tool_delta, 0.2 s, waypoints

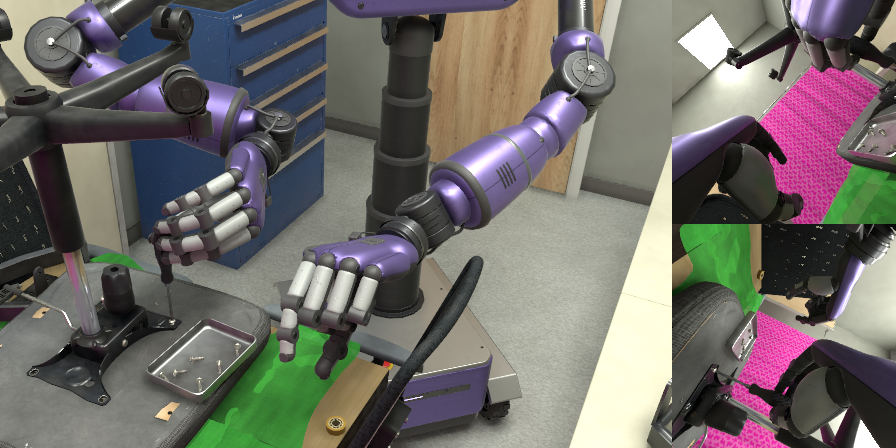R -272 696 1074, -83 21 -52, 52 -6 -85, 26, tips 26 55 218, 37 106 219, 7 108 219, -21 102 213, -48 106 191. L -24 760 866, -33 66 -68, 53 72 44, 45, tips 27 -33 218, 27 -132 220, 11 -76 130, -17 -70 116, -37 -68 104. Camera 1605, 1 52 86, 100 -2 0

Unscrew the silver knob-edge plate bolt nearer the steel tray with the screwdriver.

R502497501481502497485t503527491i498483494m501491497l499500500 L500501500500500499501t500500500i500500500m500500500r500499500l500499499
